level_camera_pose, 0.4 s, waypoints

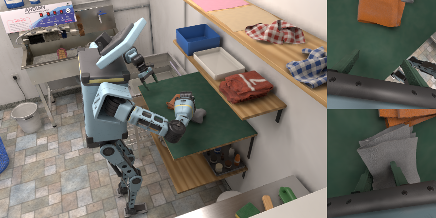R 116 1186 1352, 14 96 25, 45 -29 84, 42. L -136 1096 1602, 45 85 -29, -54 0 -84, 101. Base. Camera 2092, -3 64 77, 100 5 0
R529797588514596525545471584042 L466774650545585471446500416101 B500500500

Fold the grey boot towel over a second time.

R530797589514596525545471584035 L466774651
